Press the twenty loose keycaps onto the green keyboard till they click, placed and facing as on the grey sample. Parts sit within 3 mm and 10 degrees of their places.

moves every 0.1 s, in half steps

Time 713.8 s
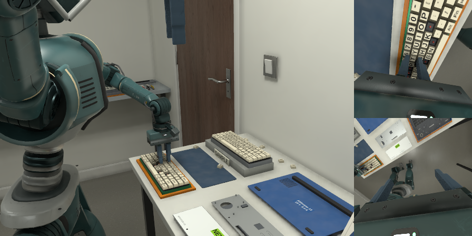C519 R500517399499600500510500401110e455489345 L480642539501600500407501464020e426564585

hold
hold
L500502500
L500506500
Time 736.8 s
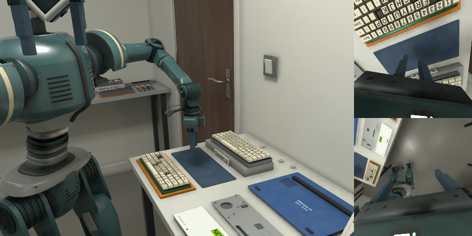C519 R450517392499600500459500409110e385488367 L510630541502600501527498596028e473545599

L579500512504590493500
L591500516504602491500
L595500517506608491500
L597500516508610490500
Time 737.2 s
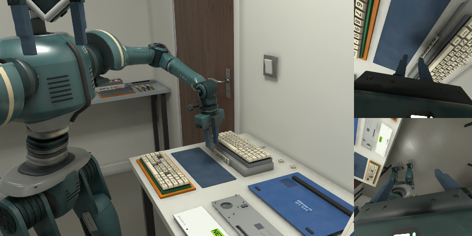C519 R450517392499600500459500409110e385488367 L529630545509600501584492554028e477550596

L595500515512610490500
L597500516515610489500
L597500516515608489500
L595500517517608489500
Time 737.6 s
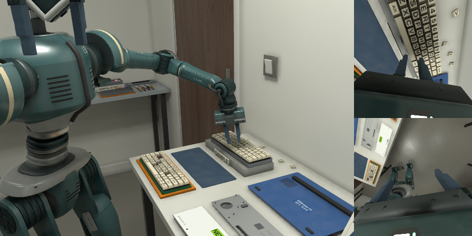C519 R450517392499600500459500409110e385488367 L551630549516599501595485474028e483557590

L593498517521608490500
L593500515523604491500
L591510514523602491500
L587522515523598491500
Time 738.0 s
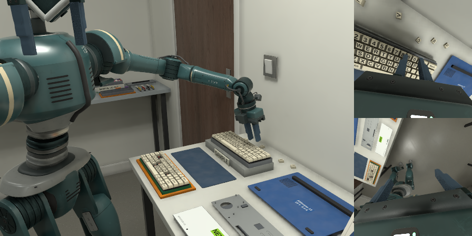C519 R450517392499600500459500409110e385488367 L571631552523597502548490413028e491562580

L569540513521578490500
L550556507516556493500
L528556504509532496500
L512548503505514497500
